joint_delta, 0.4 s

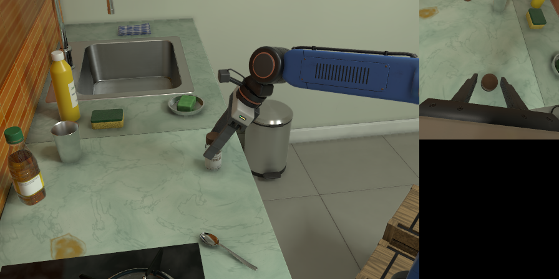R joints 88 -9 109 20 54 139, 366 -631 72, 29 -43 -86, -83 -56 0, 65. Camera 1076 -54 725, -64 -52 -57, -64 77 0

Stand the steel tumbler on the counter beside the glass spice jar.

R483523420480549541500
